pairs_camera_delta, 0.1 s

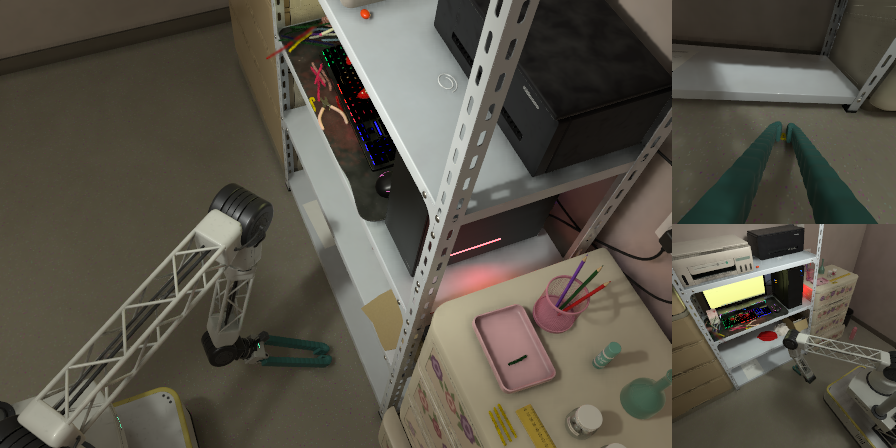R -47 444 2201, 73 19 65, 23 83 -50, 11. Camera 2138, 2 -52 -85

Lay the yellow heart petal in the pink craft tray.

position x=+9 y=-9 z=+6 rotation rx=-0.7 ry=+4.7 rz=+7.5 grip=-1
